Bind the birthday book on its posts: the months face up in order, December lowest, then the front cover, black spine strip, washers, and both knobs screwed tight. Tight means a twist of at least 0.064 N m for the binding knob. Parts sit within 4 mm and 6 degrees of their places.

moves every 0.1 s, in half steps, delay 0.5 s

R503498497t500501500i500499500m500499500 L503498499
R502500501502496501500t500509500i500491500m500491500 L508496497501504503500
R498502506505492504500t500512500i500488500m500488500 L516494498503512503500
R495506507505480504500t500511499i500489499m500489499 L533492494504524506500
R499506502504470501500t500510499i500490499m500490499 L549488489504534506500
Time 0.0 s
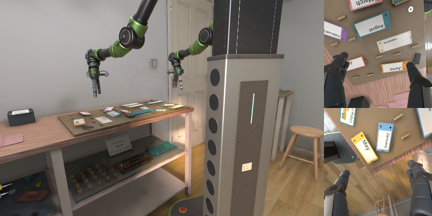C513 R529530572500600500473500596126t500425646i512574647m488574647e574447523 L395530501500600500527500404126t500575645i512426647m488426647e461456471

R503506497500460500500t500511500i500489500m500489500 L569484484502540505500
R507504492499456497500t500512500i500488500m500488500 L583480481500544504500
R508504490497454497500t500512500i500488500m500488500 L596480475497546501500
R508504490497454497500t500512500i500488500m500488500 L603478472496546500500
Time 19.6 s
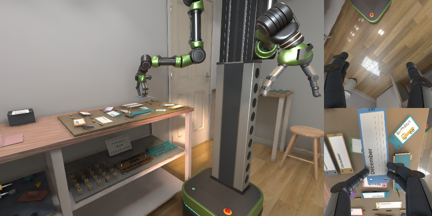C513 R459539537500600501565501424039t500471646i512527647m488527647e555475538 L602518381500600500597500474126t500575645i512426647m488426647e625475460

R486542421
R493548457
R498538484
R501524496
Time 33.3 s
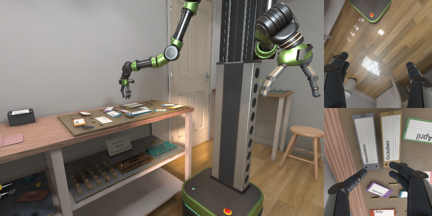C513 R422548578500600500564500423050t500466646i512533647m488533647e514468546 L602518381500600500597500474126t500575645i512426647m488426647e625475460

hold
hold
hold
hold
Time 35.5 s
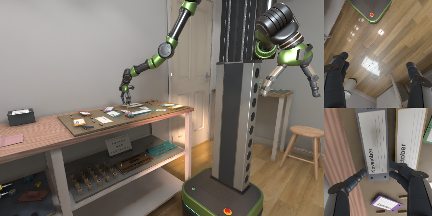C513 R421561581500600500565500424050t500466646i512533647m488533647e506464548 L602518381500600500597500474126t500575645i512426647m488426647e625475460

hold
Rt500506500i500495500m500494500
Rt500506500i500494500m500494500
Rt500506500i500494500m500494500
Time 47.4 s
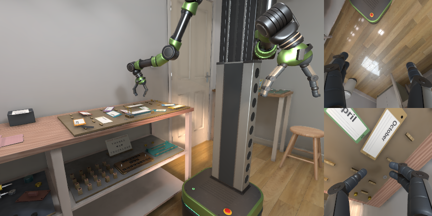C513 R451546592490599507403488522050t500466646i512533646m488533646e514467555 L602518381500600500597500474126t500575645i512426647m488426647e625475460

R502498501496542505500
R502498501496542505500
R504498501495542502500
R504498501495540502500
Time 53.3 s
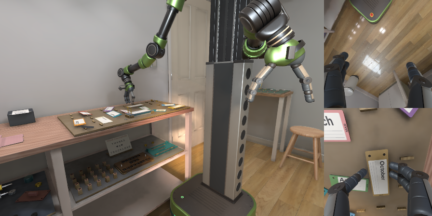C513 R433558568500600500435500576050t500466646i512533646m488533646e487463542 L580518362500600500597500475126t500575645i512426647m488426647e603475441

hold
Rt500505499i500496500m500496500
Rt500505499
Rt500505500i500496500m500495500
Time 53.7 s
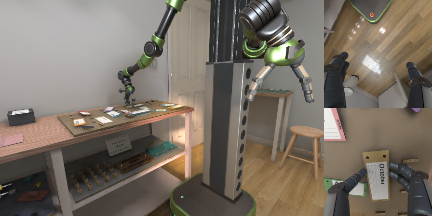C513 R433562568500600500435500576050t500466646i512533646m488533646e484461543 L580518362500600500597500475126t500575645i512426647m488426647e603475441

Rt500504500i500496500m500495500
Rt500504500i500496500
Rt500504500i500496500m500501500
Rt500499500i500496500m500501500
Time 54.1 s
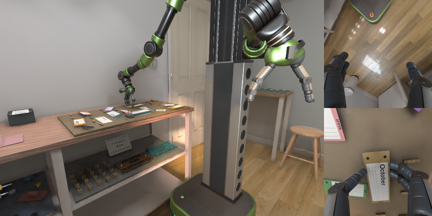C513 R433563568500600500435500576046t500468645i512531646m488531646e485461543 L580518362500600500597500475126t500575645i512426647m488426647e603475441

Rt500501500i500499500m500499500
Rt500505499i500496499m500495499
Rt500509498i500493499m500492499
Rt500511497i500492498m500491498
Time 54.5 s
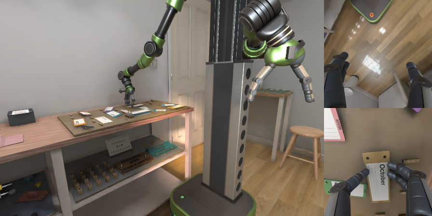C513 R433562568500600500435500576039t500472645i512528646m488528647e485462543 L580518362500600500597500475126t500575645i512426647m488426647e603475441

R502494501
R502490501
R502482501
R504476500
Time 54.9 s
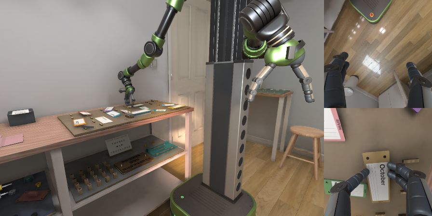C513 R433562568500600500435500576039t500472645i512528646m488528647e485462543 L580518362500600500597500475126t500575645i512426647m488426647e603475441

R504474500
R504474500
hold
hold
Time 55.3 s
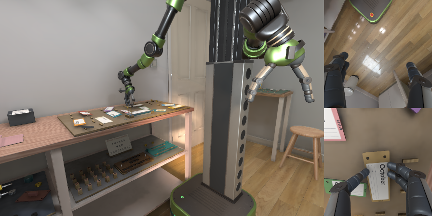C513 R433561568500600500435500576039t500472645i512528646m488528647e486462543 L580518362500600500597500475126t500575645i512426647m488426647e603475441

hold
hold
hold
R502474501
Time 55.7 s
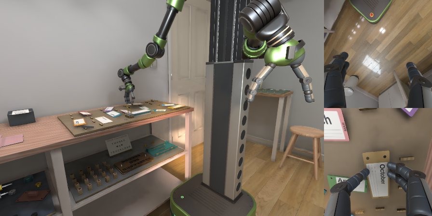C513 R433557568500600500435500576039t500472645i512528646m488528647e488464541 L580518362500600500597500475126t500575645i512426647m488426647e603475441

R497450501501500503500
R480428501507504514500
R464422492514508525500
R468432455513508527500
R486450415509508521500
R510470381502506512500
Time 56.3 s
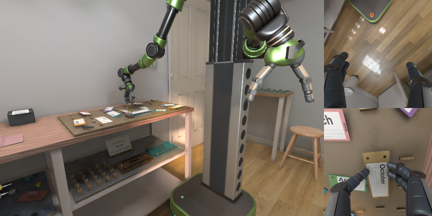C513 R433555568500600500435500576039t500472645i512528646m488528647e490465540 L580518362500600500597500475126t500575645i512426647m488426647e603475441

R525484370498504506500
R537494368494502500500
R542496371493500497500
R547496375491500494500
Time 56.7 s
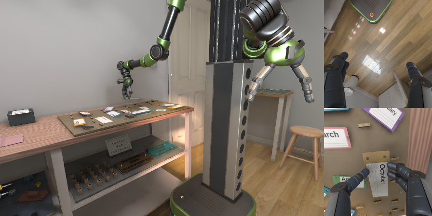C513 R427543565488599507439487578039t500472645i512528646m488528647e499470532 L580518362500600500597500475126t500575645i512426647m488426647e603475441

R551496376492498493500
R555496376491496490500
R558498379493494486500
R566506388493492484500
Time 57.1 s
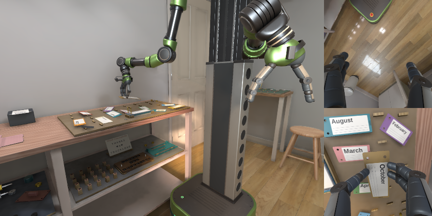C513 R431540542485599507441485580039t500472645i512528646m488528647e511474523 L580518361500600500597500475126t500575645i512426647m488426647e603475441

R566518403496490483500
R552532433497492486500
R532542461497494490500
R515536484498498495500
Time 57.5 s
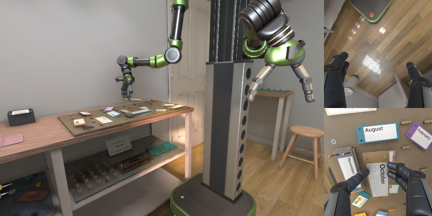C513 R438540523489599503440490579039t500472645i512528646m488528647e518475519 L580518362500600500597500475126t500575645i512426647m488426647e603475441

R504522495
R500510500
hold
hold
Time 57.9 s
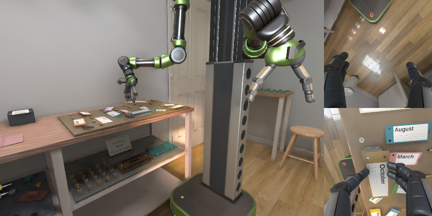C513 R449543504498600501435498576039t500472645i512528646m488528647e524476517 L580518361500600500597500475126t500575645i512426647m488426647e603475441

hold
hold
hold
hold
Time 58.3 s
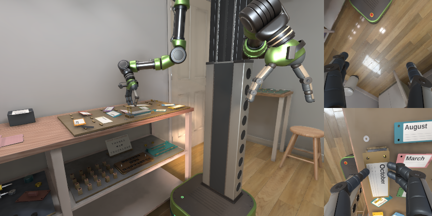C513 R450548503500600500435500576039t500472645i512528646m488528647e523475517 L580518361500600500597500475126t500575645i512426647m488426647e603475441

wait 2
R503500503
R505502504
R505504504
R503504503
R501504503
R501504503
R502508501
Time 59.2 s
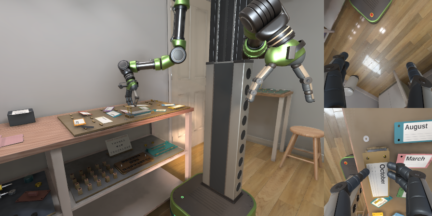C513 R450548503500600500435500576039t500472645i512528646m488528647e523475517 L580518361500600500597500475126t500575645i512426647m488426647e603475441

R502514501
R502522501
R502530501
R502536501
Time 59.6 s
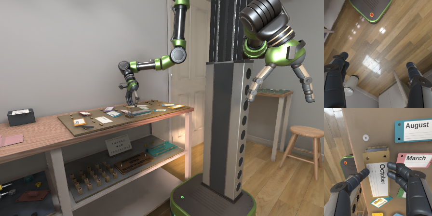C513 R450549503500600500435500576039t500472645i512528646m488528647e523475517 L580518361500600500597500475126t500575645i512426647m488426647e603475441

R500538500
R500530500
R500518500
Rt500507498i500495499m500495499
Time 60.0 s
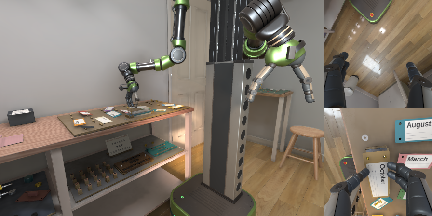C513 R451552503500600500435500576039t500472645i512528646m488528647e523475517 L580518361500600500597500475126t500575645i512426647m488426647e603475441

Rt500498500i500502500m500502500
Rt500493500i500506500m500506500
Rt500491500i500507500m500507500
Rt500494500
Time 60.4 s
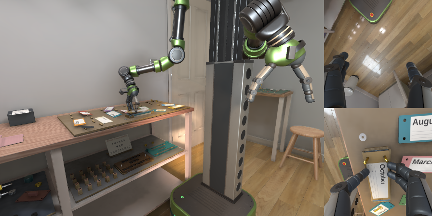C513 R450558503500600500435500576039t500472645i512528646m488528647e521475517 L580518361500600500597500475126t500575645i512426647m488426647e603475441

hold
Ri500501500m500501500
hold
hold
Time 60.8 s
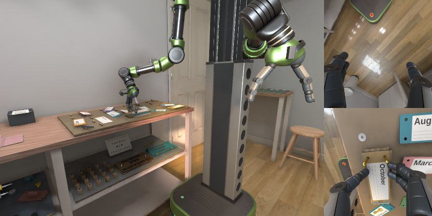C513 R450558503500600500435500576046t500468645i512531647m488531647e521475517 L580518361500600500597500475126t500575645i512426647m488426647e603475441

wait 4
R501498503
R501494503
R502474501t500504500i500497500m500497500
R502450501t500502500i500498500m500498500
R494434498500508500500t500504500i500497500m500496500
R484434496500518500500t500499500i500499500m500499500
R471454493500532500500t500499500
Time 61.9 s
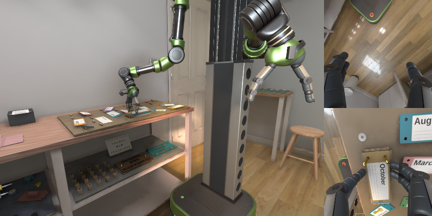C513 R450558503500600500435500576053t500464645i512535646m488535647e521475517 L580518361500600500597500475126t500575645i512426647m488426647e603475441

R461474491500540500500m500501500
R452490490500546500500
R451496489500546500500
R451498489500548500500
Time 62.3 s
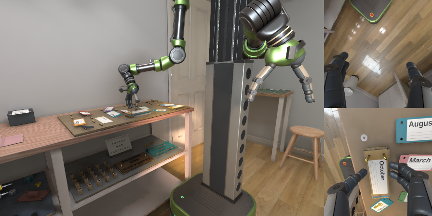C513 R450550503500600500437500577048t500467645i512533647m488532647e523475517 L580518361500600500597500475126t500575645i512426647m488426647e603475441

R451498489499548502500
R452498490499548502500
R452498490499546502500
R451498489500546500500
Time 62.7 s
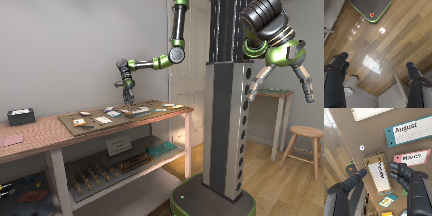C513 R444546502500600500454500589049t500466645i512533647m488532647e521475517 L580518361500600500597500475126t500575645i512426647m488426647e603475441

R451498489499548502500
R451498487499548502500
R451498487499548502500
R451498489499546502500
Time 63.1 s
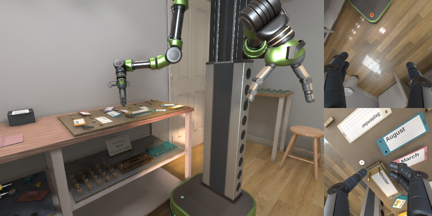C513 R434546500500600500484500599049t500466645i512533647m488533647e515475517 L580518361500600500597500475126t500575645i512426647m488426647e603475441

R452498490500546500500
R452498490500546500500
R451498489499548502500
R451500489499548502500
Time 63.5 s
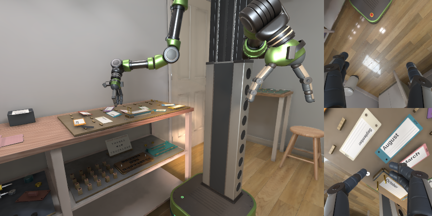C513 R426546498500600500510500600049t500466645i512533647m488533647e512474517 L580518361500600500597500475126t500575645i512426647m488426647e603475441

R451498489499548502500
R451500487500546500500
R453504488501546503500
R461522491501540503500
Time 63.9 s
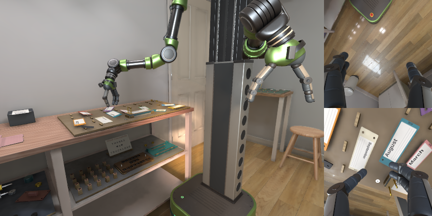C513 R416545496501600500540500592049t500466645i512533647m488533647e507473516 L580518361500600500597500475126t500575645i512426647m488426647e603475441

R472542493501532503500
R484554496500518500500
R494556500500508500500
R499542502
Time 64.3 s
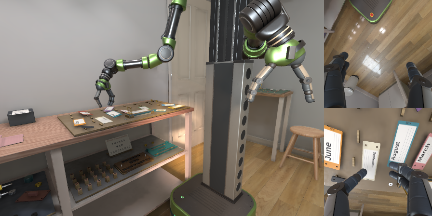C513 R407546494501600500565500576049t500466645i512533647m488533647e502472515 L580518361500600500597500475126t500575645i512426647m488426647e603475441

R502524501
R502508501
R502502501
hold
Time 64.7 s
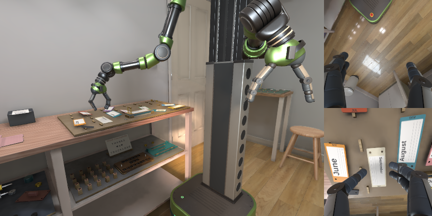C513 R402553492500600500577500564049t500466645i512533647m488533647e496470514 L580518361500600500597500475126t500575645i512426647m488426647e603475441

hold
hold
hold
hold
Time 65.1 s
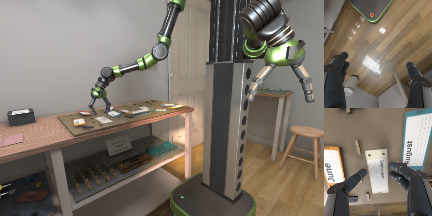C513 R402558492500600500577500564049t500466645i512533647m488533647e495470513 L580518362500600500597500475126t500575645i512426647m488426647e603475441

R502512501
R502524501
R502530501
R502528501
R502520501
R502514501
hold
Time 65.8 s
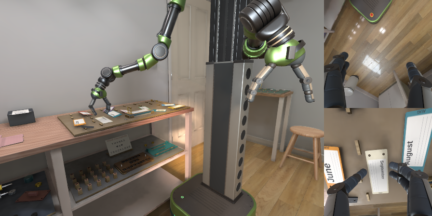C513 R402559493500600500577500564049t500466645i512533647m488533647e494470513 L580518362500600500597500475126t500575645i512426647m488426647e603475441

hold
hold
Rt500504500i500496500m500495500
Ri500495500
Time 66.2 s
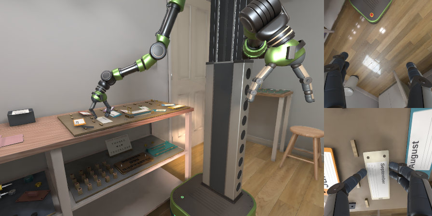C513 R402564492500600500577500564049t500466645i512533647m488533647e492469513 L580518361500600500597500475126t500575645i512426647m488426647e603475441

Rt500505500i500495500m500495500
Rt500505500i500495500m500495500
Rt500505500i500495500m500495500
Rt500499500i500499500m500494500
Rt500502499i500498499m500498499
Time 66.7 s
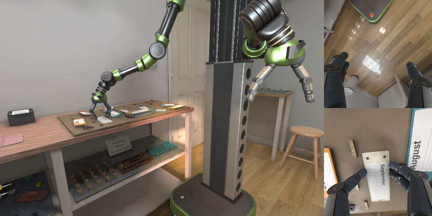C513 R402564493500600500577500564046t500468645i512531647m488531647e492469513 L580518362500600500597500475126t500575645i512426647m488426647e603475441

Rt500507498i500495498m500495498
Rt500511497i500492498m500492497
Rt500512497i500491498m500491498
hold
R502494501
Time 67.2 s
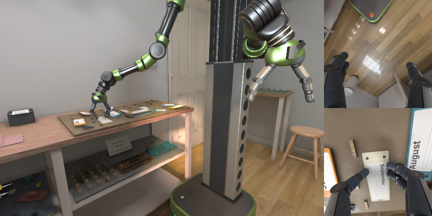C513 R402564493500600500577500564039t500470645i512527647m488527647e492469513 L580518362500600500597500475126t500575645i512426647m488426647e603475441

R502490501
R502482501
R502476501
R502474501
R502474501
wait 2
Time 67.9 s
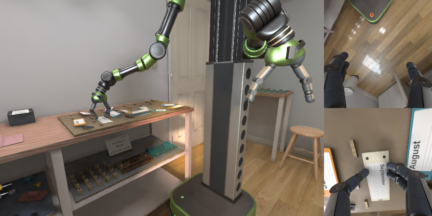C513 R402563493500600500577500564039t500471645i512527646m488527647e492469513 L580518361500600500597500475126t500575645i512426647m488426647e603475441

hold
hold
hold
hold
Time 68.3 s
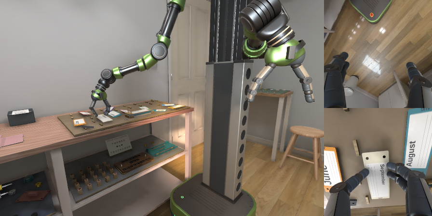C513 R402559493500600500577500564039t500471645i512527646m488527647e495470513 L580518362500600500597500475126t500575645i512426647m488426647e603475441

R501498498
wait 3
R502478501500498500500
R502456501500494500500
R504442501500482500500
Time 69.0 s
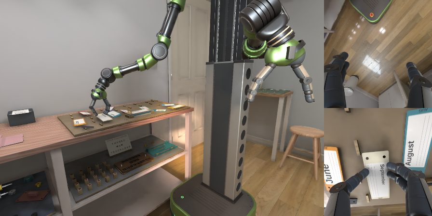C513 R402559492500600500577500564039t500471645i512527646m488527647e494470513 L580518362500600500597500475126t500575645i512426647m488426647e603475441

R507440503500468500500
R514442503500460500500
R524444505500456500500
R535450509500454500500
R543458511500454500500
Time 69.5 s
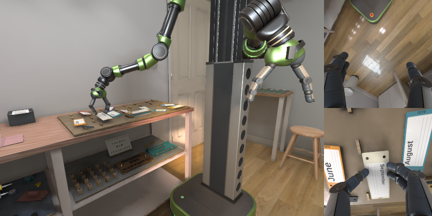C513 R402555492500600500576500565039t500471645i512527646m488527647e496470514 L580518361500600500597500475126t500575645i512426647m488426647e603475441

R551472514498454499500
R557482514498454499500
R561490515500454500500
R562496516500454500500
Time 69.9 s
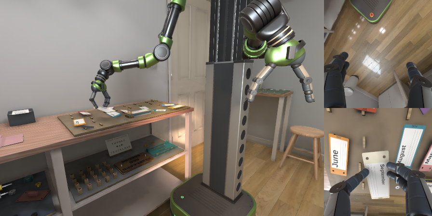C513 R404545493500600500558500581039t500471645i512527646m488527647e500472515 L580518362500600500597500475126t500575645i512426647m488426647e603475441

R561498515501454498500
R561500515501454498500
R561500515501454498500
R562500516500454500500
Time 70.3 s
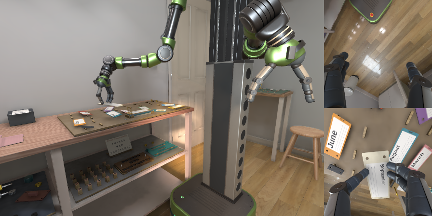C513 R413540495499600500534500594039t500471645i512527646m488527647e506473516 L580518362500600500597500475126t500575645i512426647m488426647e603475441

R562498516500454500500
R562498516501454498500
R561500515501454498500
R561500515499456497500
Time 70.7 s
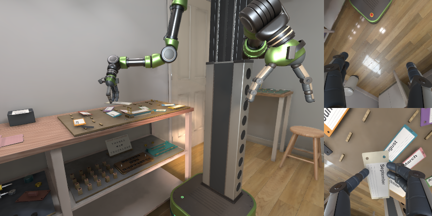C513 R423540497499600500506500600039t500471645i512527646m488527647e511474517 L580518361500600500597500475126t500575645i512426647m488426647e603475441

R561504515499456497500
R561508515500456500500
R555516513500456500500
R549522513500458500500
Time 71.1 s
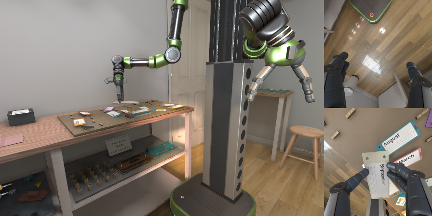C513 R434540500499600500478500598039t500471645i512527646m488527647e517475517 L580518361500600500597500475126t500575645i512426647m488426647e603475441

R533528509501466498500
R519530505501476498500
R508522501501486498500
R504514501
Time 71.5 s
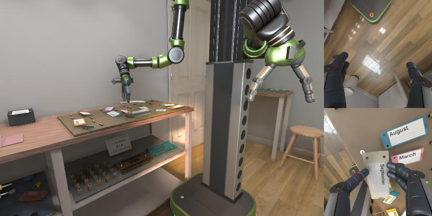C513 R444541502499600500453500588039t500471645i512527646m488527647e523475517 L580518361500600500597500475126t500575645i512426647m488426647e603475441

R502508501
hold
hold
hold
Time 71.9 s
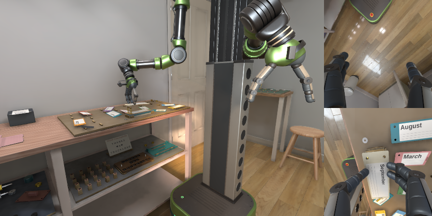C513 R450546503500600500437500578039t500471645i512527646m488527647e523475517 L580518361500600500597500475126t500575645i512426647m488426647e603475441

hold
hold
hold
hold
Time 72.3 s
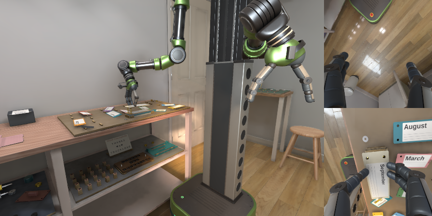C513 R450548503501600500436500576039t500471645i512527646m488527647e523475517 L580518361500600500597500475126t500575645i512426647m488426647e603475441

hold
R503498503499500502500
R505500504
R506502502
R504504501
R502504501
R502506501
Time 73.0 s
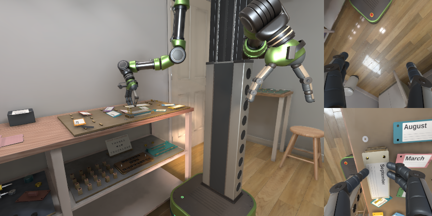C513 R450548503500600500436500576039t500471645i512527646m488527647e523475517 L580518361500600500597500475126t500575645i512426647m488426647e603475441

R502508501
R501514503
R501522503
R502530501
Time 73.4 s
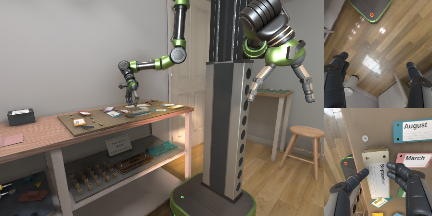C513 R450548504500600500436500576039t500471645i512527646m488527647e523475517 L580518361500600500597500475126t500575645i512426647m488426647e603475441

R502534501
R502534501
R502526501
R502516501i500491498
